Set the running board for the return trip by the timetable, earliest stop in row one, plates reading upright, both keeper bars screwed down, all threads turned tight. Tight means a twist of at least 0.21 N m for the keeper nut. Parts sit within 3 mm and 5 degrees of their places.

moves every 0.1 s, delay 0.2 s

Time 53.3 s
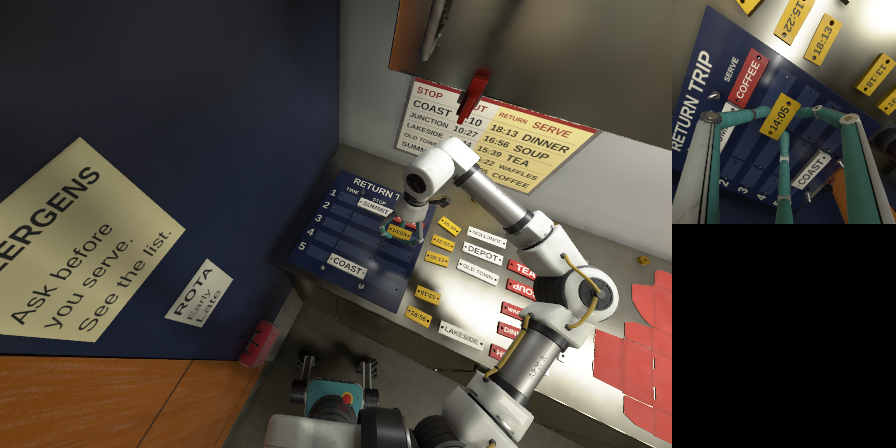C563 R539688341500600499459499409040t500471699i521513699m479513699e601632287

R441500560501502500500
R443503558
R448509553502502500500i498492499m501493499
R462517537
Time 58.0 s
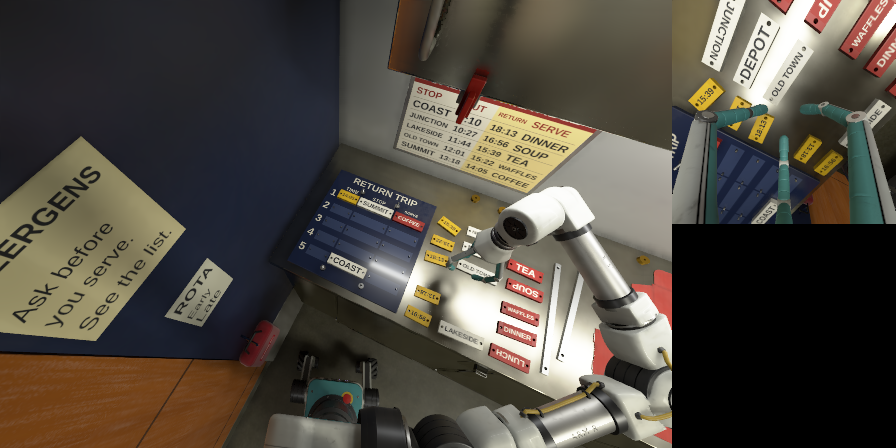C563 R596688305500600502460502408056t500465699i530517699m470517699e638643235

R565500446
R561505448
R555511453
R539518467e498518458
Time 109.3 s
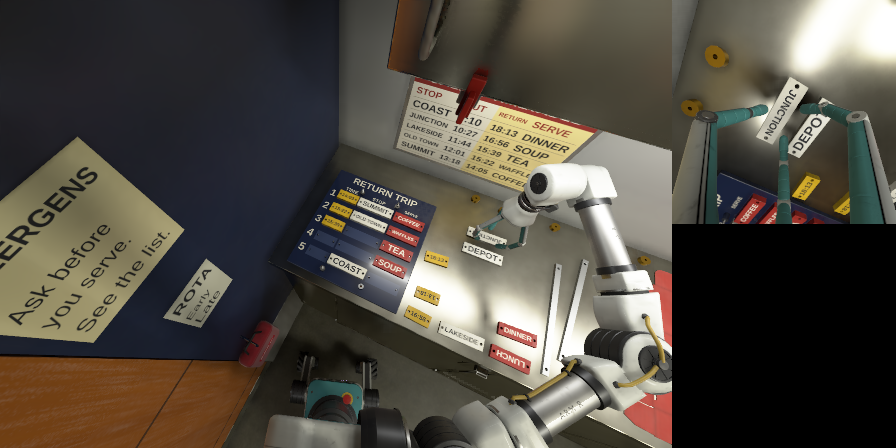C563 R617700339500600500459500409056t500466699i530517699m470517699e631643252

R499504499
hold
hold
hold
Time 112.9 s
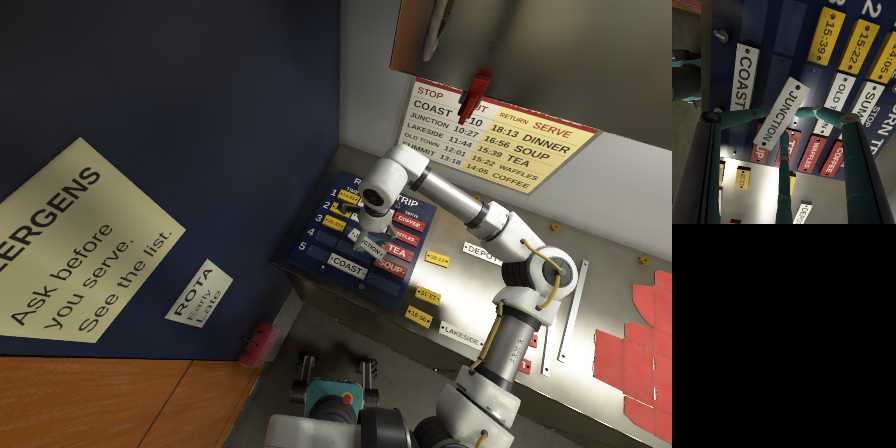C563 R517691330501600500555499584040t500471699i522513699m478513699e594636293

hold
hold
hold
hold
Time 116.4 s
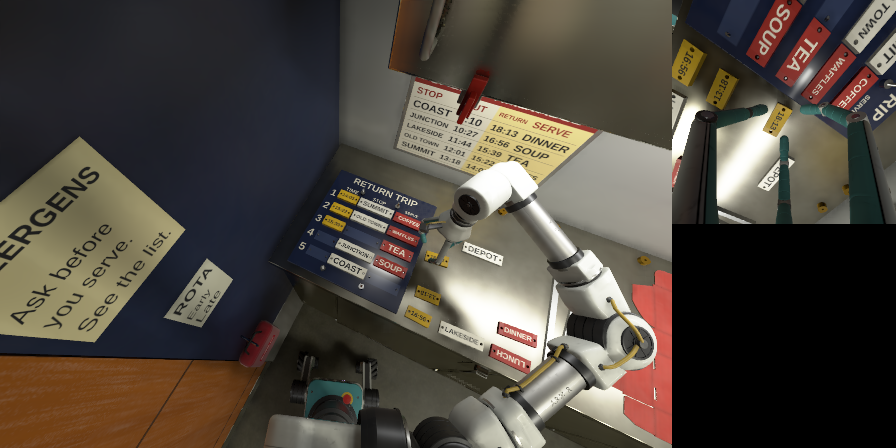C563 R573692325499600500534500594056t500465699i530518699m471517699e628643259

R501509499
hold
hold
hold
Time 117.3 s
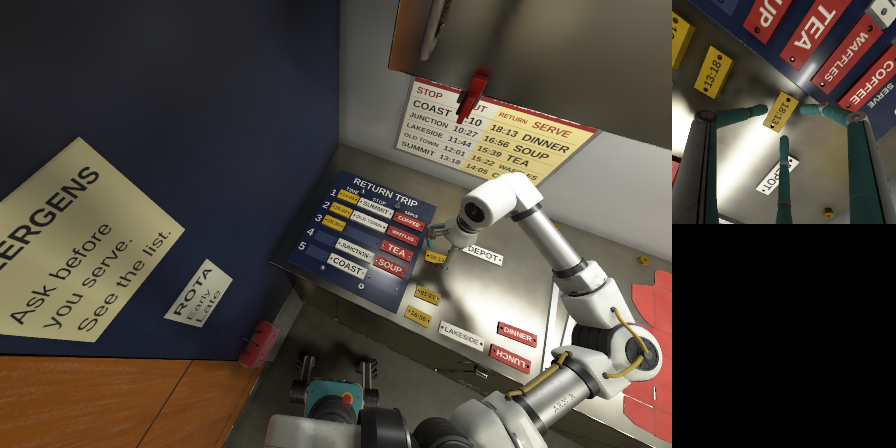C563 R576699325500600500533500594056t500465699i530518699m471517699e630646257

R499508499
hold
hold
hold
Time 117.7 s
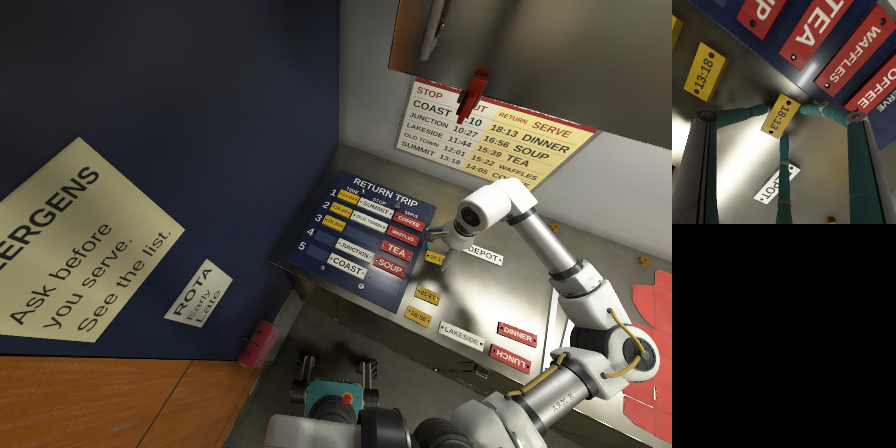C563 R576703325500600500533500594056t500465699i530518699m471517699e630648256

hold
Rt500504500i496497500m503498500
hold
Rt500504500i496498500
Rt500504500i496498500m503498500
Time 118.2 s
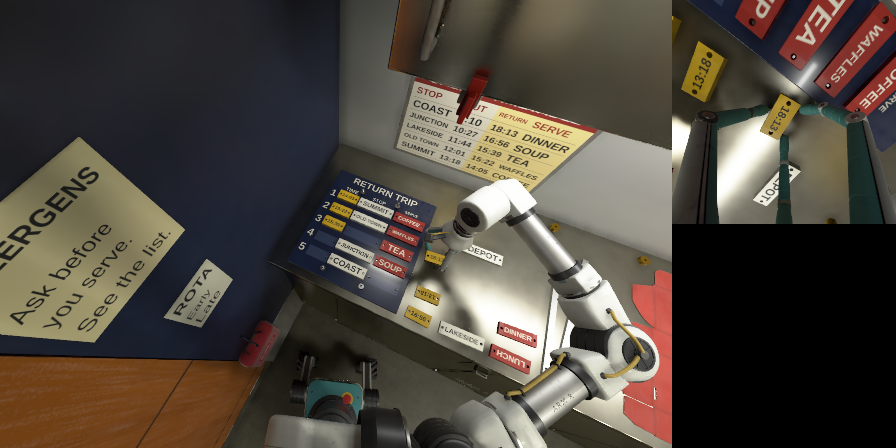C563 R576703325500600500533500594050t500468699i527515699m473516699e630648256

Rt500504500m503498501
Rt500499500i501500500
Rt500502500i498498500m501499500
Rt500506498i493495498m506496498
Rt500509498i490494497m509494497
hold
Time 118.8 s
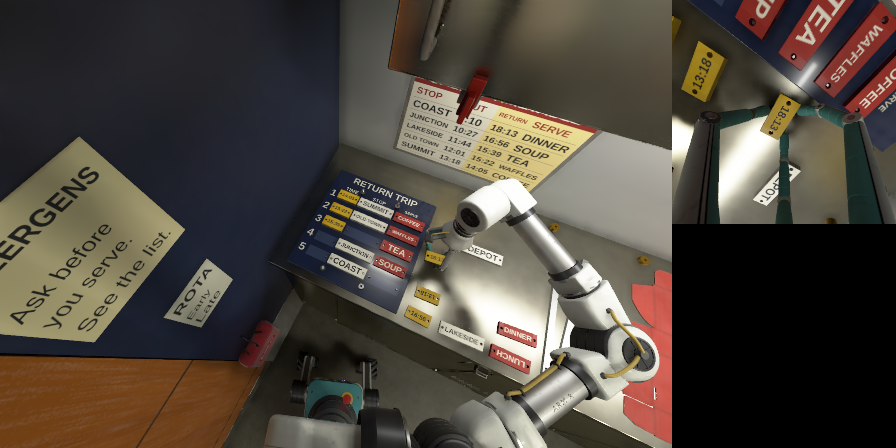C563 R576703325500600500533500594045t500470700i524514699m475515700e630648256

R499493499t500509498i493493498m505495498
R499483499i496493499m503495499
R492469500500501500500
R479457500
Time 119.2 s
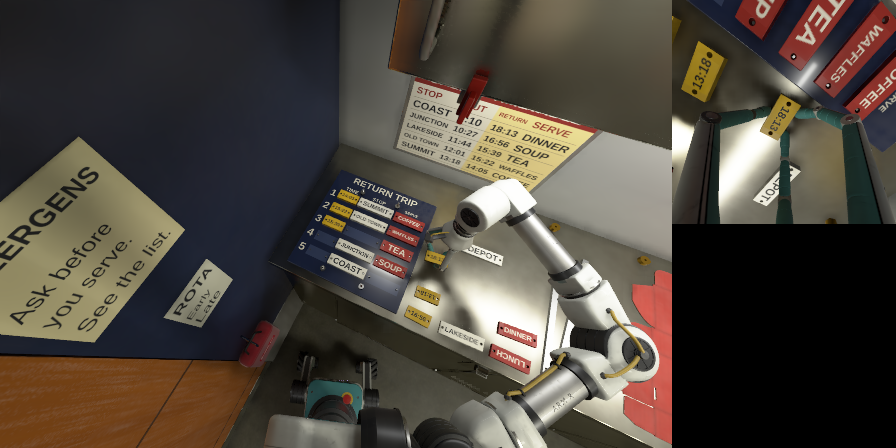C563 R576701325500600500533500594039t500471699i520514698m479514698e630647256

R460458501500502499500e482481527
R439471502500502499500e474482537
R424486503500503499500i497492498m503494499e467486544
R417496503e462491547
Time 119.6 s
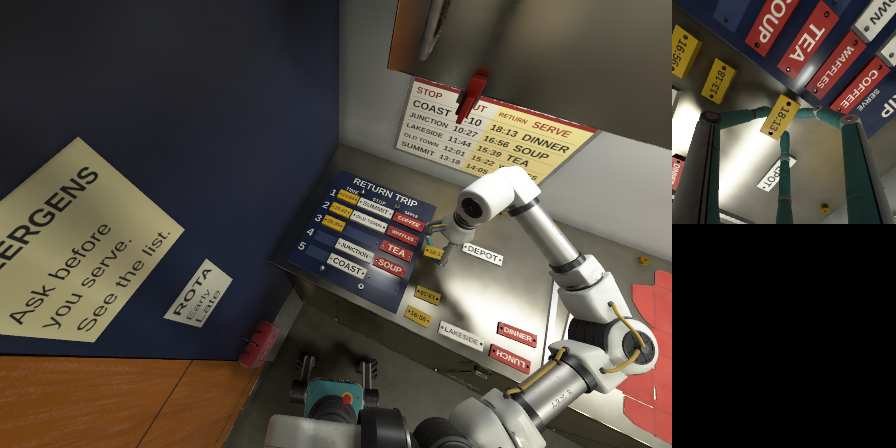C563 R567690325500600501535500594039t500471699i520514699m479514698e624641265

R415498503500503500500e456492548
R414499503500503501500e452491546
R414499503500503501500i497493499m501494499
R414499502500503501500
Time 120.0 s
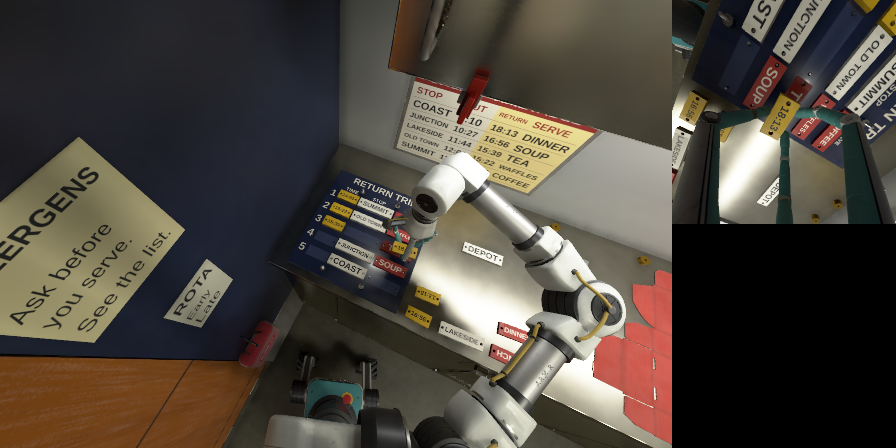C563 R537688327501600500538500592039t500471699i521513698m479514698e609637281

R414499502500503500500
R414499503500503500500
R417501503501503500500
R421506503501503501500i493495498m505496498
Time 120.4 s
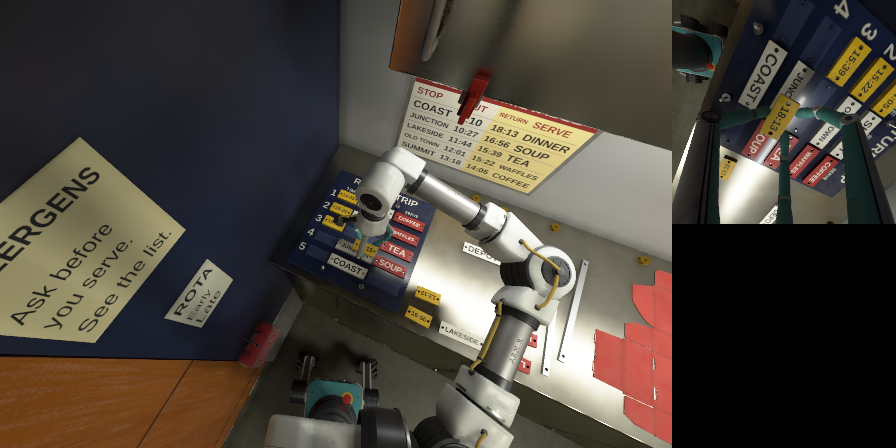C563 R509688328501600500541500591039t500471699i521513699m479513698e588634296

R436513501
R458521500e470508511
R479521499t500508499i495493498m504495499
hold
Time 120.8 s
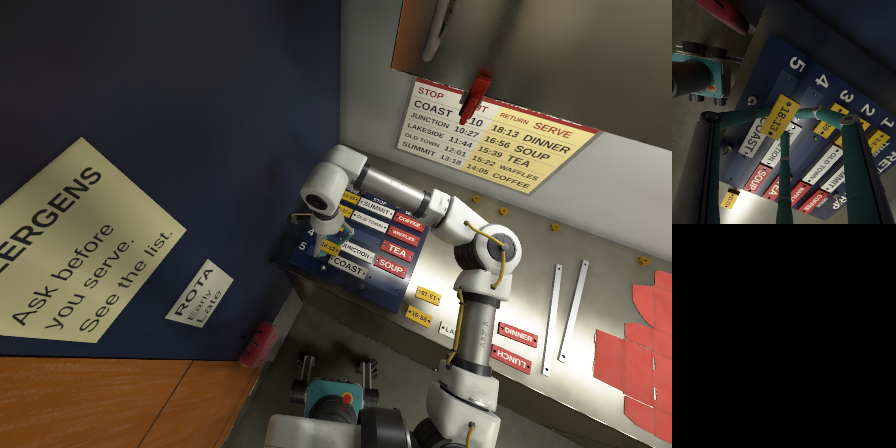C563 R487692329501600500544500590039t500471699i519514699m480514698e570635303

R498505499
hold
hold
hold
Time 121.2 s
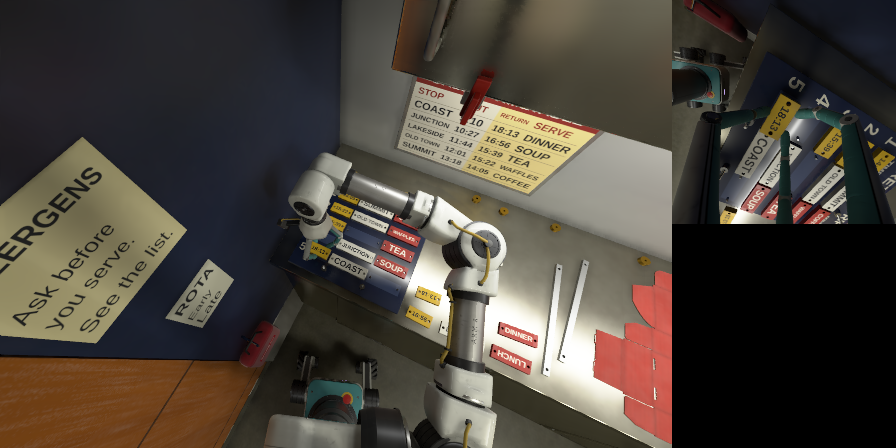C563 R485696329500600500544500590038t500471699i519514699m480514698e569636303

R499502499499500500500
R498505499
R498508499
R498508499i496493498m503494499
R499508499
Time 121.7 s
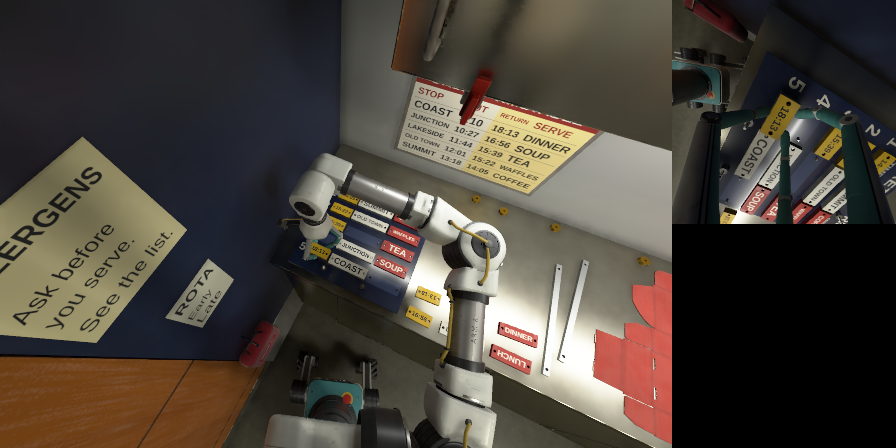C563 R485697329500600499544501590038t500471699i519514699m480514698e569637304

R499507499
hold
hold
Rt500509498i497493499
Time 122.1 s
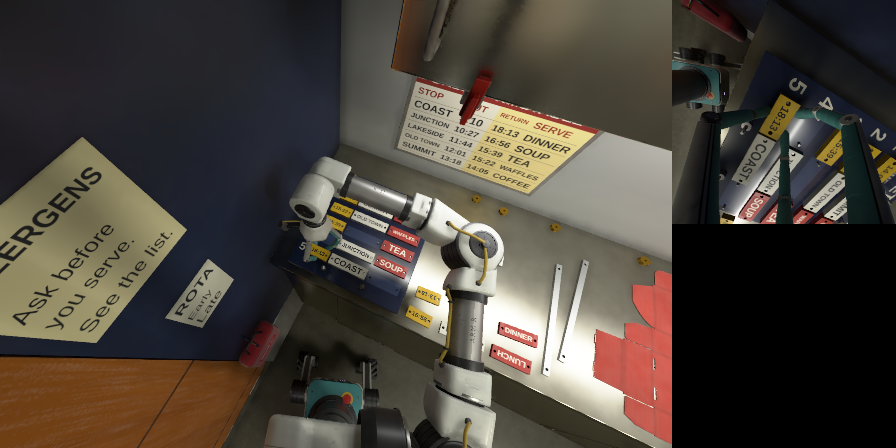C563 R485700329500600499544501590038t500471700i519513698m480513698e569638304

hold
hold
hold
hold
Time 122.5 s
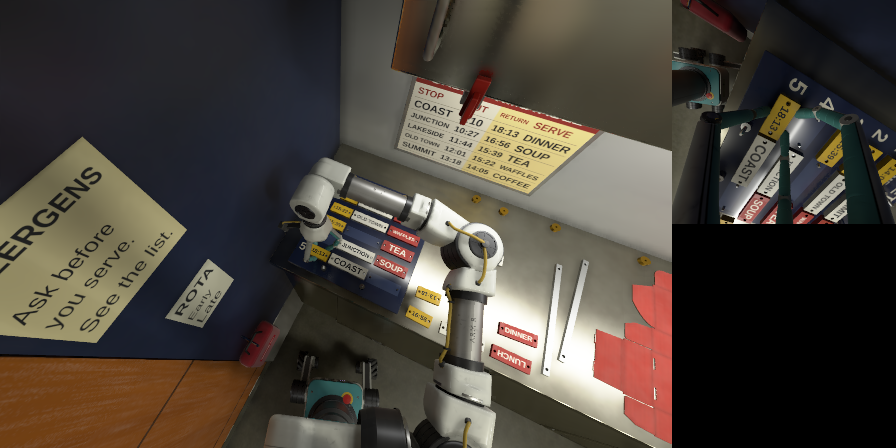C563 R485700329500600499544501590039t500471699i520513699m480513698e569638304

R499500498
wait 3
Rt500504499i499496499m501497499
Rt500499500i500499500m500499500
R499500499500501500500i501501500m499500500
R499499499t500499500i502501500m498501500
R499491499500500500500t500498500i502501500m497501500
R500479498t500497500i503501500m497501500
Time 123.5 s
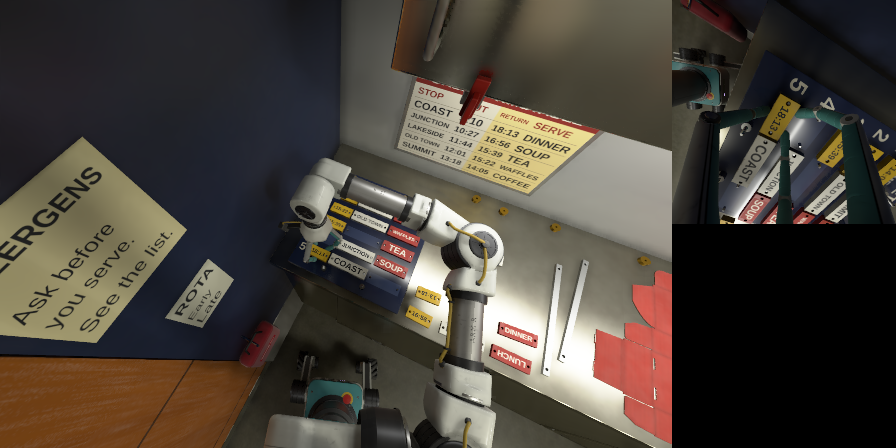C563 R485700329500600499544501590041t500469699i521514699m479515698e569639304

R508464495t500495500i508503500m493503500
R519455489t500497500i507503501m494502501
R538464481500499500500t500499500i505502501m495501501
R554479473
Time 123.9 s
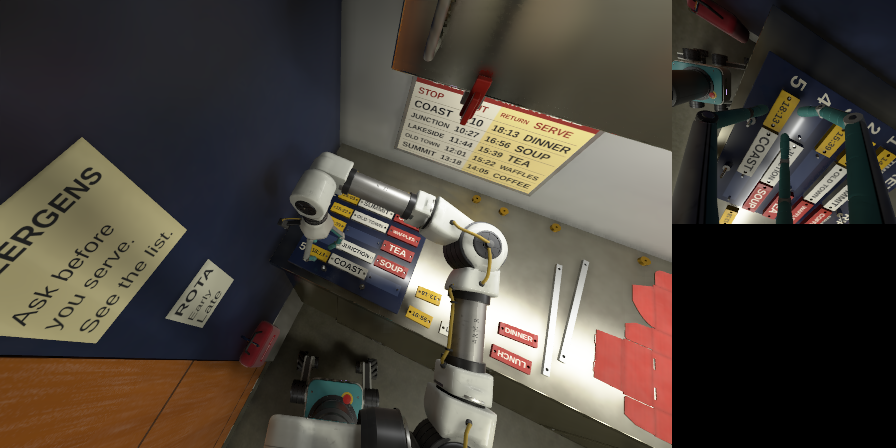C563 R488691327500600499544501590055t500465699i528517699m472517699e572634302

R566492468e565503473
R570497465500499499500e569503466
R571499465500499499500e569495457
R570499464e568497451
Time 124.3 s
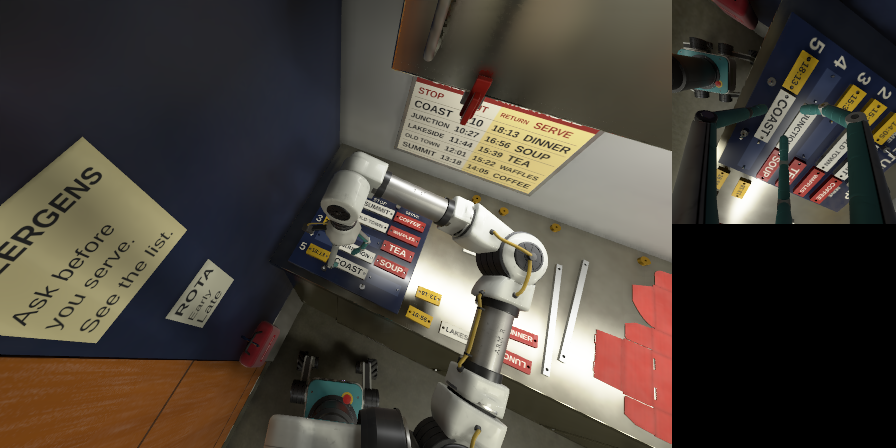C563 R508686318499600500543501590056t500465699i529518700m470517699e591633294

R570499464e565503447
R570499464499499499500e560510445
R570499465e558515440
R569499465e553516436
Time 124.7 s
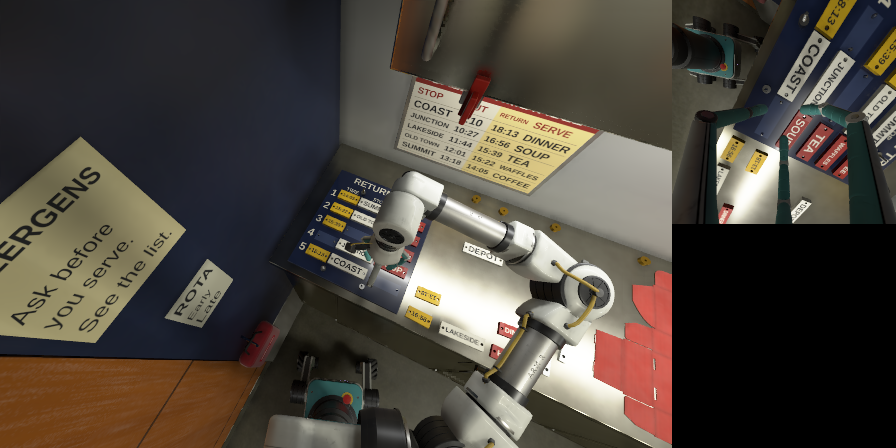C563 R532686306499600500542500591056t500465699i529518700m470517699e613633277

R567499466500499499500e548519433
R562499468e540517434
R550499474
R536499480499499499500
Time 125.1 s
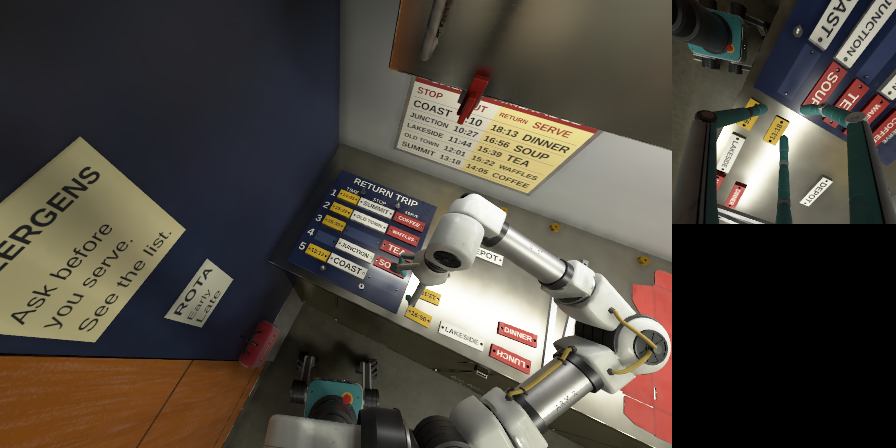C563 R555686296499600501541500591056t500465699i529518700m470517699e630638255

R520499489
hold
hold
hold
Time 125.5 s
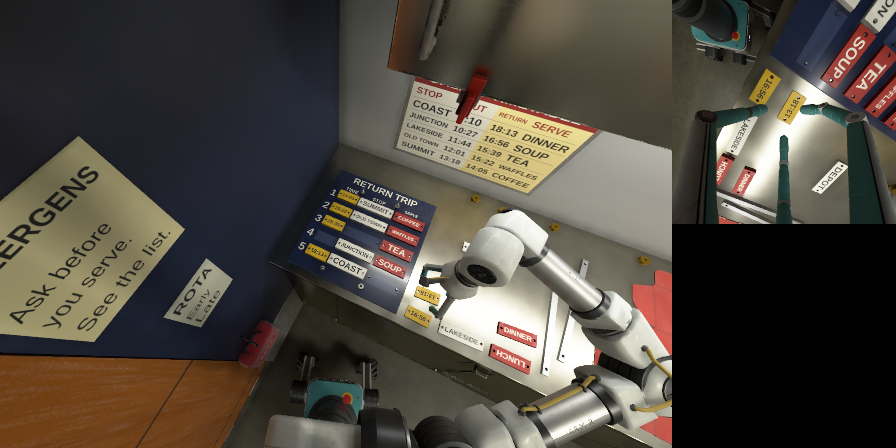C563 R564686291500600500540500592056t500465699i529518700m470517699e634641245

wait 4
R499498499
hold
hold
B497498500
B489489500
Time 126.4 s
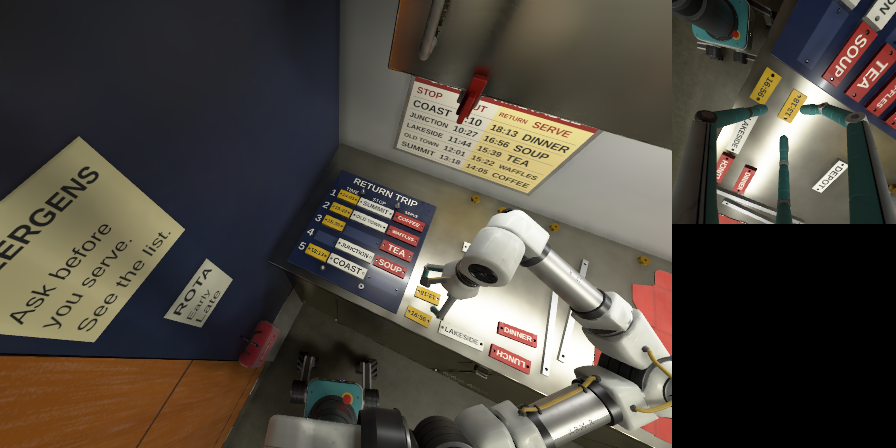C563 R564686291500600500540500592056t500465699i529518700m470517699e634641245

B478477500
B469467500
B465463500
B467465501
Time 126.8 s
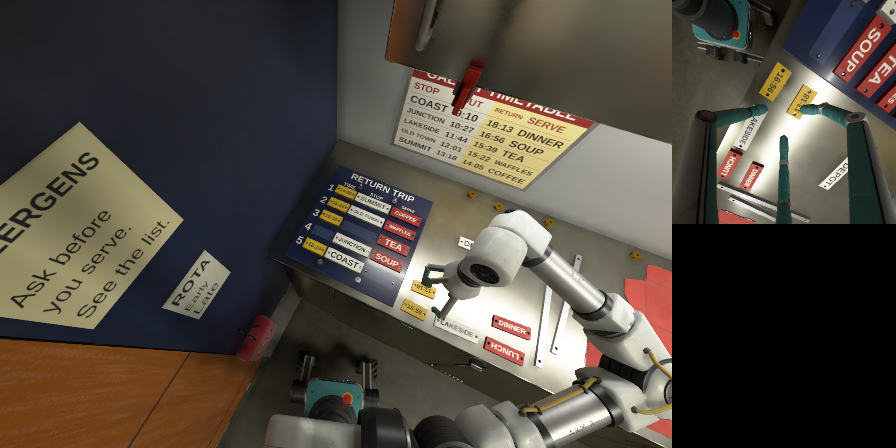C563 R567685290501600500540500592056t500465699i529518700m470517699e636641246

B474473501
B485485500
hold
hold
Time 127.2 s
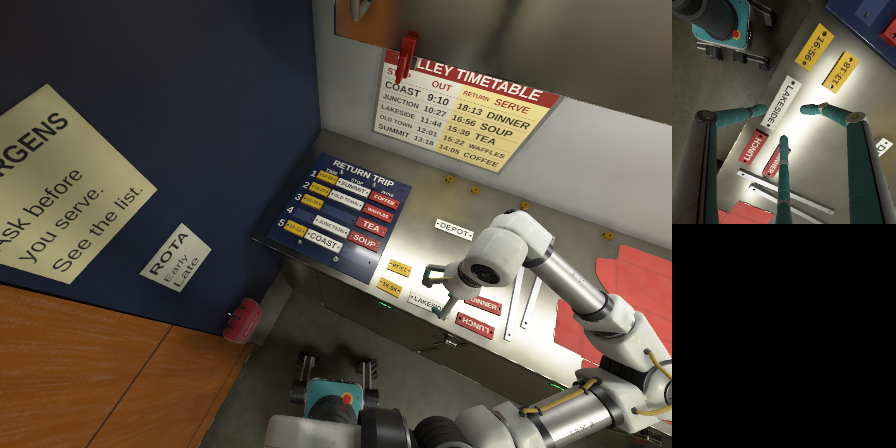C563 R563686291499600500540500591056t500465699i529518700m470517699e631641246

hold
hold
hold
hold
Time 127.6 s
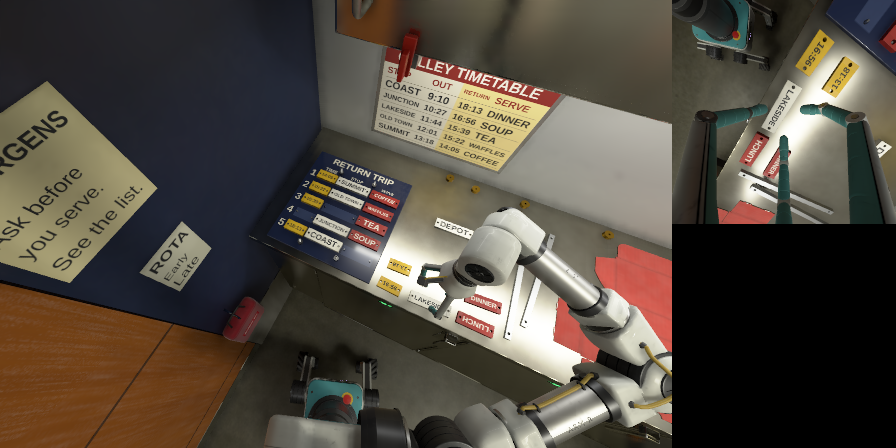C563 R564685291501600500540500592056t500465699i529518700m470517699e634640246

hold
hold
hold
hold
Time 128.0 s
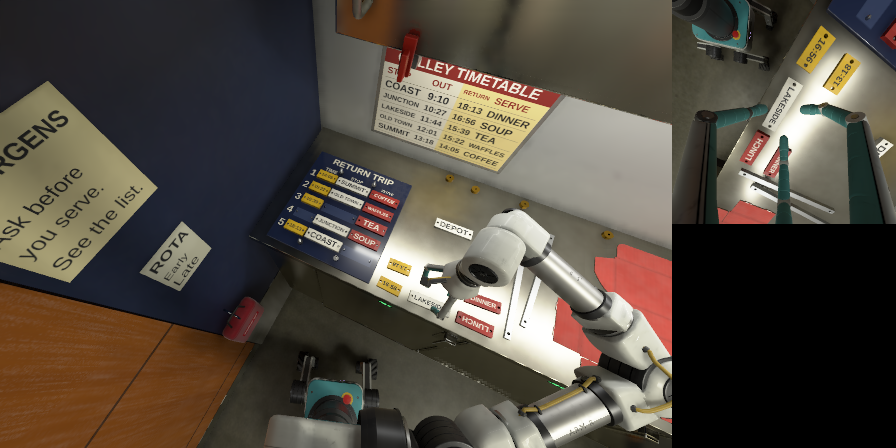C563 R564686291500600500540500592056t500465699i529518700m470517699e634641245

R499509499
R500519499
R500527500
R500528500
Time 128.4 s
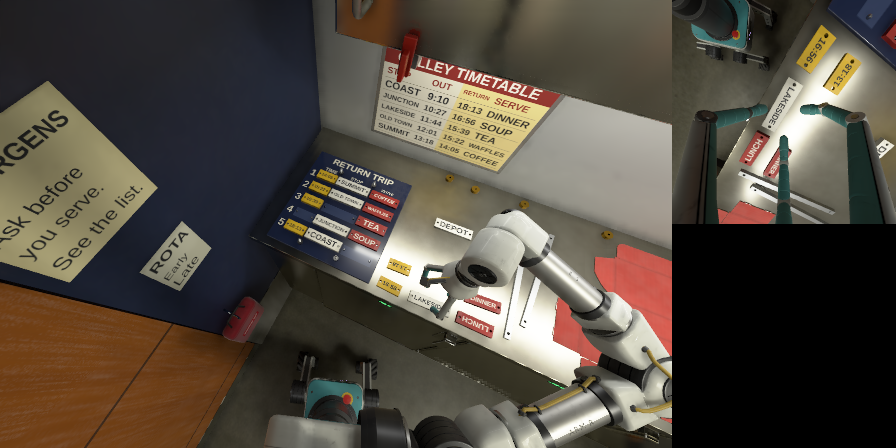C563 R565688291500600500540500592056t500465699i529518700m470517699e635642245

R500520499
R499510499
hold
hold
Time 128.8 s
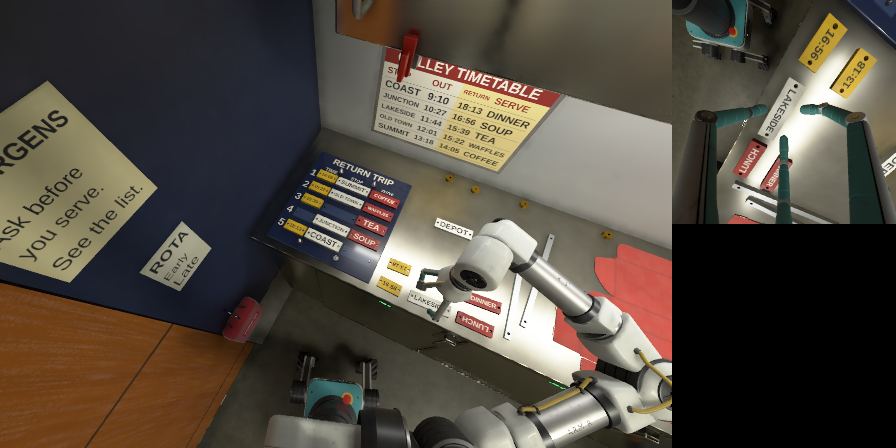C563 R565696291500600500540500592056t500465699i529518700m470517699e635645243

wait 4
R500499499
hold
hold
hold
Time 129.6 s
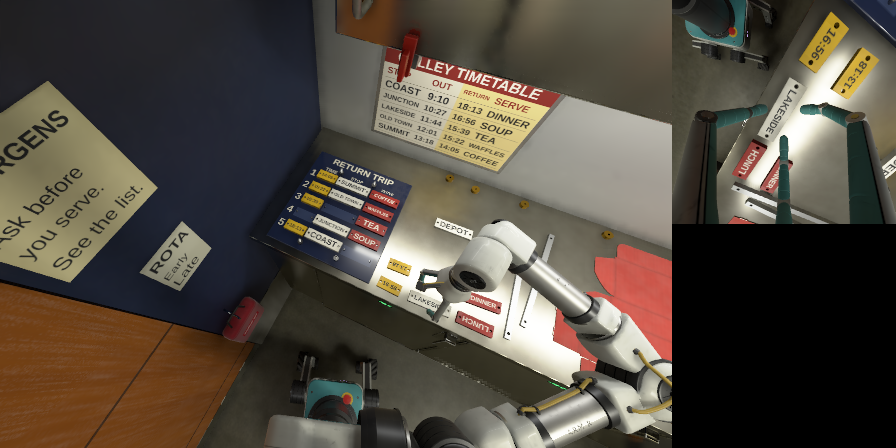C563 R565696291500600500540500592056t500465699i529518700m470517699e636645243

hold
R499504500
R499509500
R499513500
R499514499
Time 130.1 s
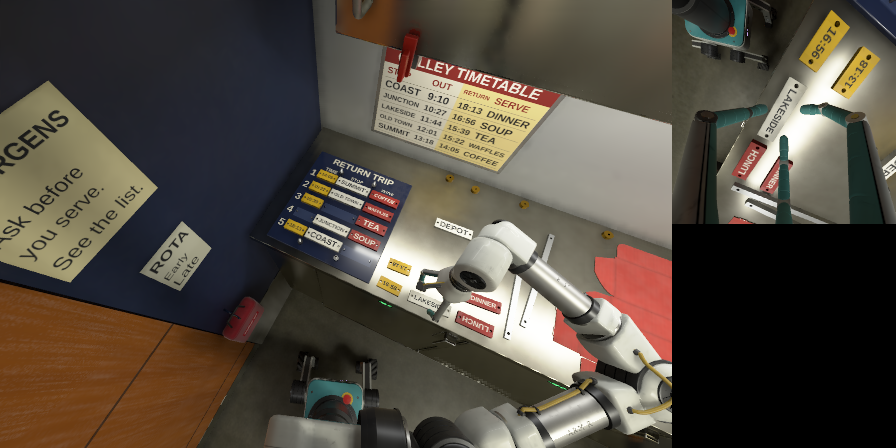C563 R565698291500600500540500592056t500465699i529518700m470517699e636646243

R499512499
R499508499
hold
R499501499
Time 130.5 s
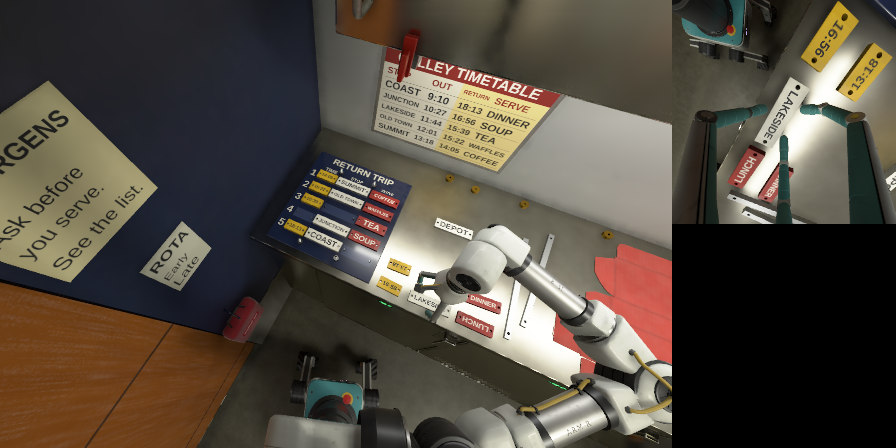C563 R565702291500600500540500592056t500465699i529518700m470517699e636647242

hold
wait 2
Rt500505500i496497500m504498500
hold
Rt500505500i496497500m504498500
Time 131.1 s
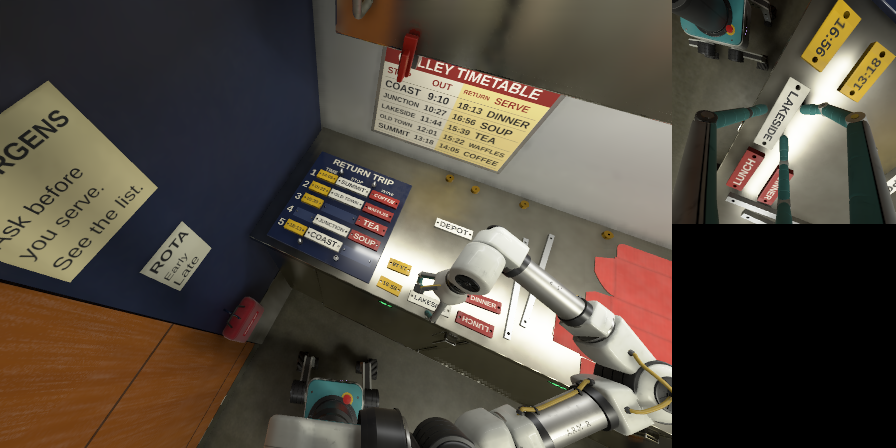C563 R565703291500600500540500592054t500466699i528517700m471517699e636647242

Rt500505500i496497500m504498500
Rt500502499i497498499m502498499
Rt500505499i493495498m507495498
Rt500507498i491494497m509494497
Rt500509498m507495498
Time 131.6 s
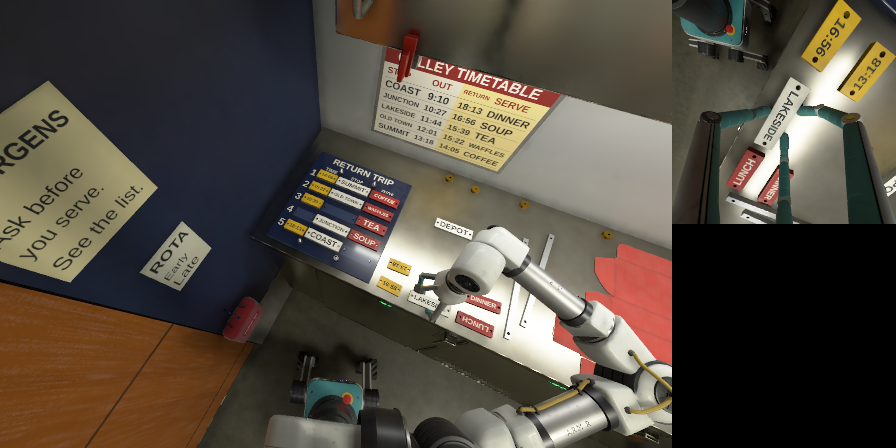C563 R565703291500600500540500592043t500470699i523514699m476514699e636647242

R498492499t500510498i495495499m504495499
R498481499t500509498i496494499
R493468506i496493499e496487509
R484457517
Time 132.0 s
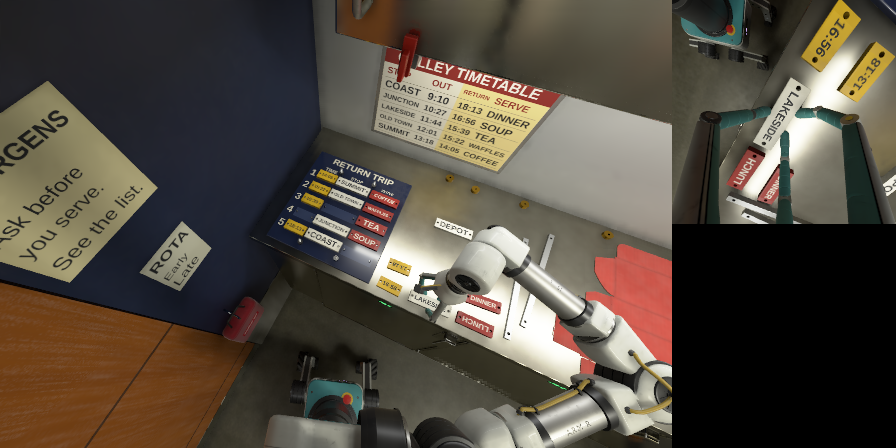C563 R565701291500600500540500592039t500471699i520514699m479514698e636647242

R470459532i497492498m503494499
R455473548500501500500
R446487559
R441496564m502494499e454488567
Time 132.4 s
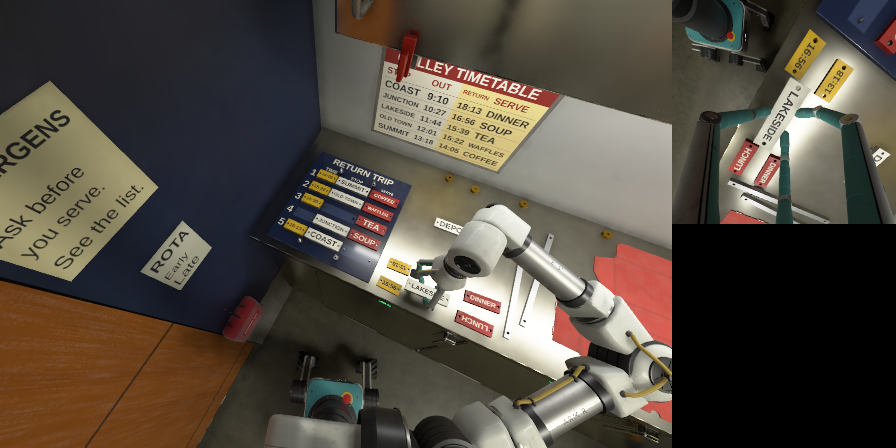C563 R555688303500600500541500591039t500471699i521513699m479513698e629640256

R440498565501501500500e449490563
R440498565e446490557
R440499565501501500500i498492499m501493499e442493553
R440499566e438492548
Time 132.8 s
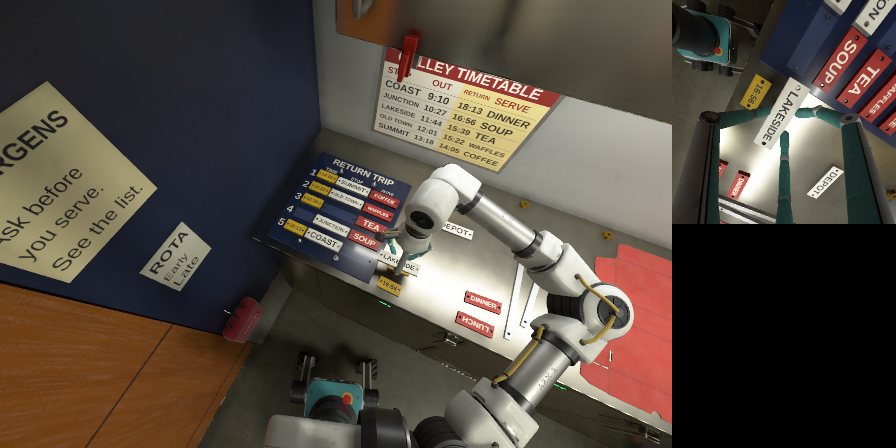C563 R538687322500600499542501591039t500471699i521513699m479513698e611635279

R440499565501501500500e434495544
R440499565502501500500e430496540
R442501564e428499535
R444505562502501500500e425500530
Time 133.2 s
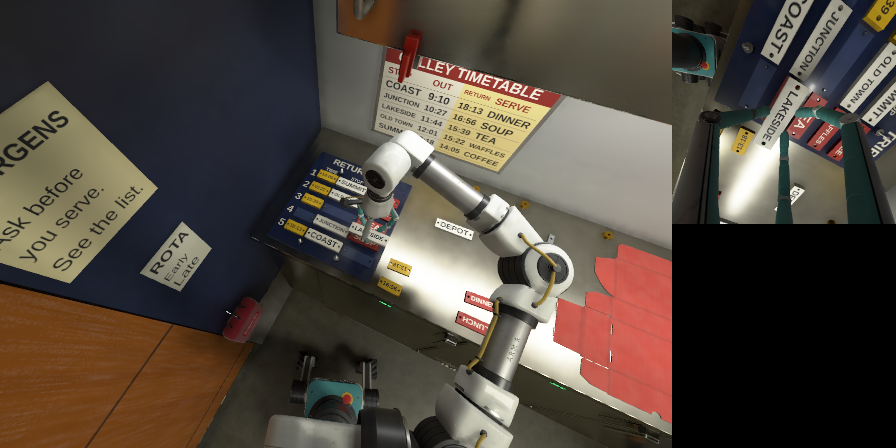C563 R515688347500600499543501590040t500470699i521513699m479513698e589633295

R454512551
R470520533
R485521516
R496515506
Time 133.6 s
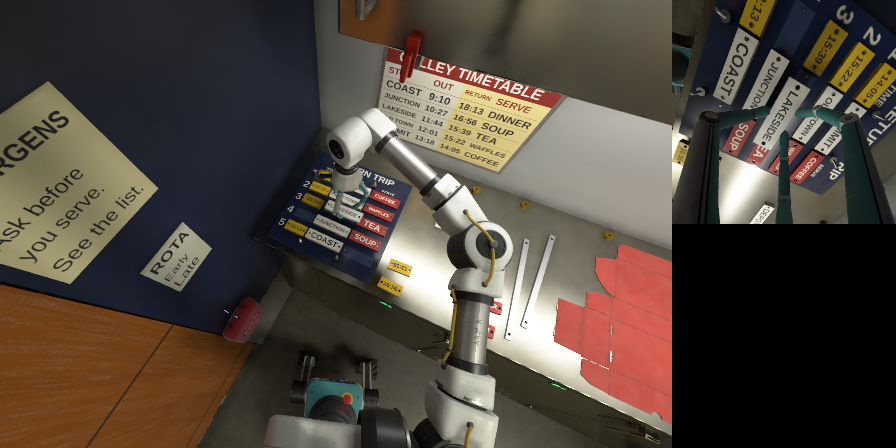C563 R502692363501600499543501590040t500470699i521513699m479513698e567634303

hold
hold
hold
R500501499
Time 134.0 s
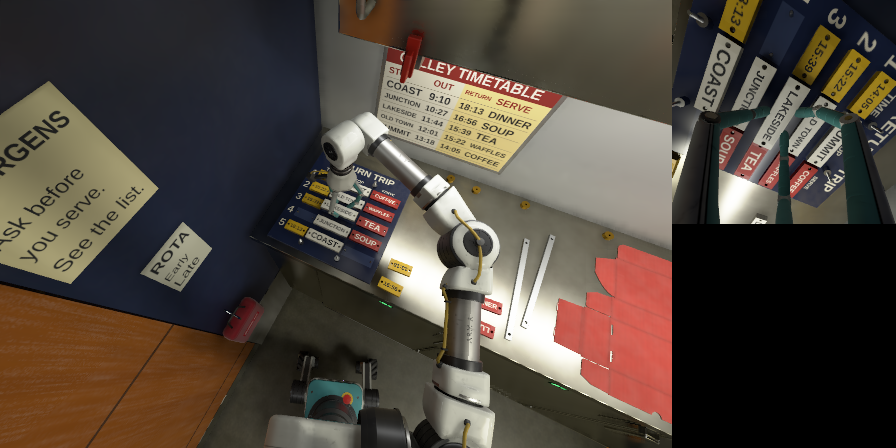C563 R501695364500600500543500590040t500470699i521513699m479513698e566636304

R500504500500501500500
R500507500
R499509500
R499508499
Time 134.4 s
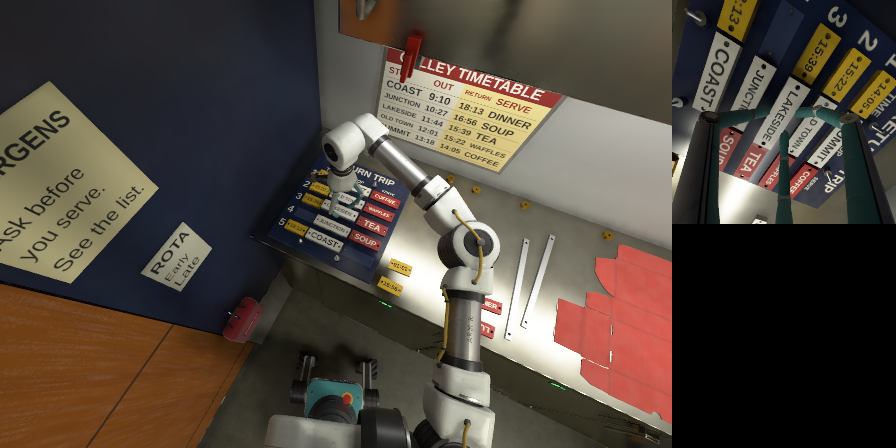C563 R502697364500600500544500590040t500470699i521513699m479513698e566636304

R499507499
R499504499
hold
hold
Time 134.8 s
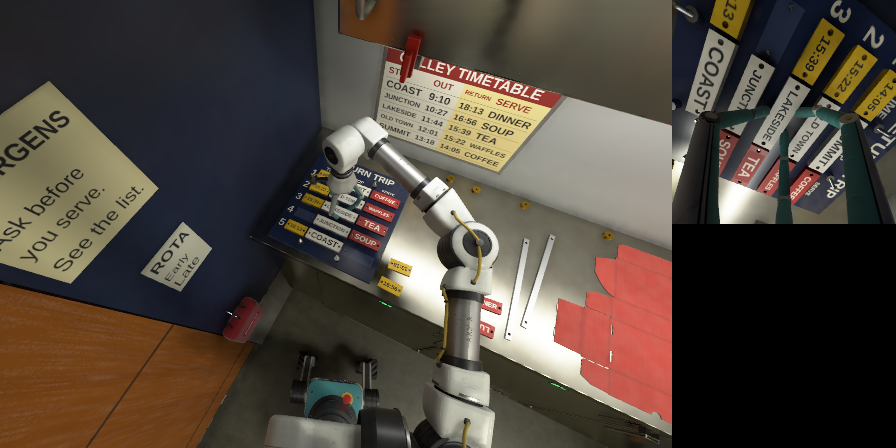C563 R501699364500600500544500590040t500470699i521512699m479513698e567638304

hold
Rt500507499i498495499m500495500
R499499499t500502500i499498500m500498500
Rt500499500i501500500m499500500
R499498498t500499500i501501500m499501500
R499490498t500499500i502501500m498501500
R500479496t500498500i503501500m497501500
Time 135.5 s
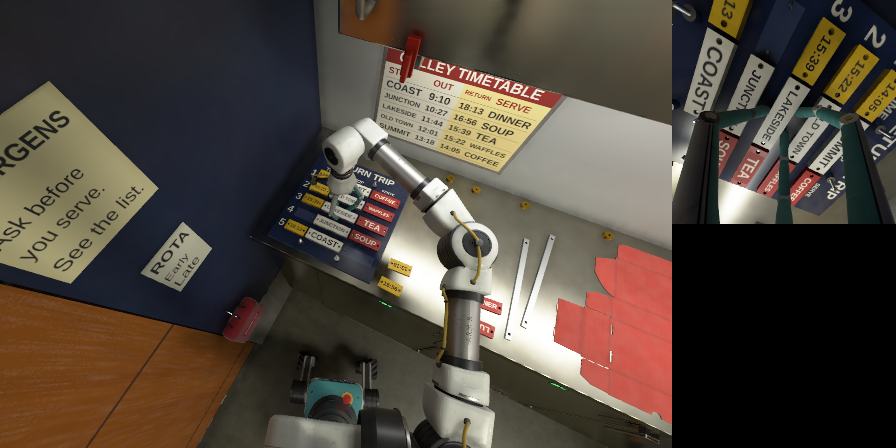C563 R501700364500600500544500590042t500468699i521514699m478513699e567638304

R506468487t500495500i506503500m494503500
R514464473t500497500i507503500m494503500
R525473456t500499500
R534485443500501500500t500501500
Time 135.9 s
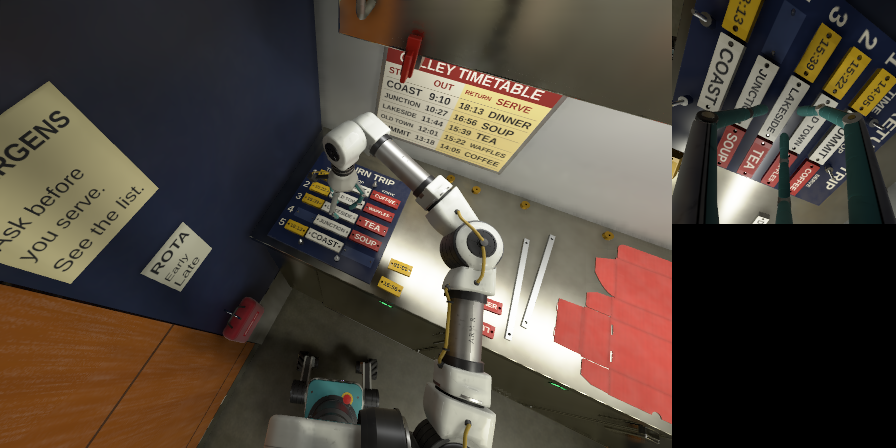C563 R504691361500600500544500590054t500464699i528516699m472516699e570634302

R538495436m499501501
R540498433499502500500
R539499431
R539499431
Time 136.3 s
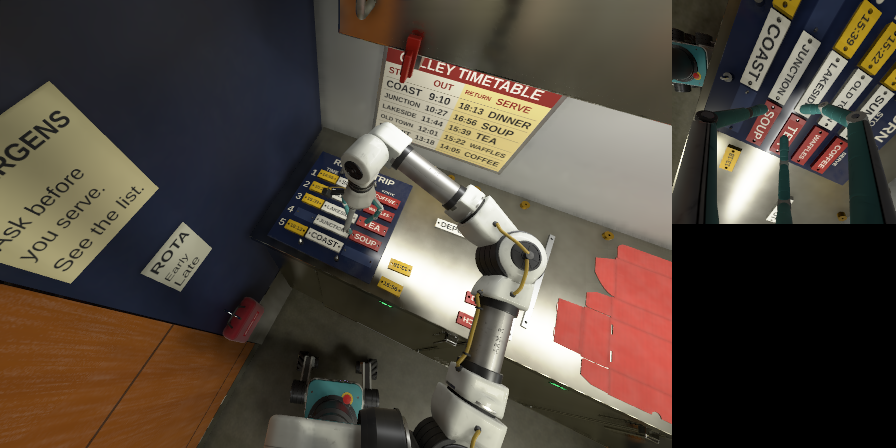C563 R516688341500600501545499589057t500465699i530517699m470518700e590633294

R539500431499501500500e554505461
R538501432e552506458
R536507436499502500500e547508458
R531514444
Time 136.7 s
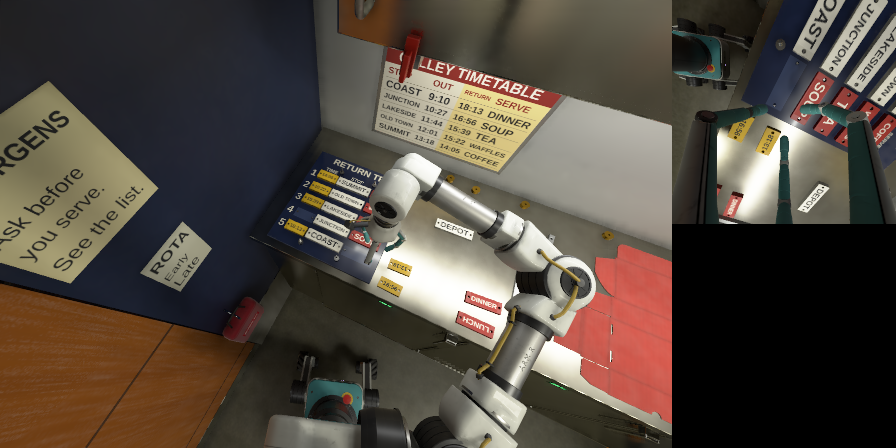C563 R529688319499600502546499589057t500465699i530517699m470518700e608635282

R521521461
R511523478
R503517491
hold
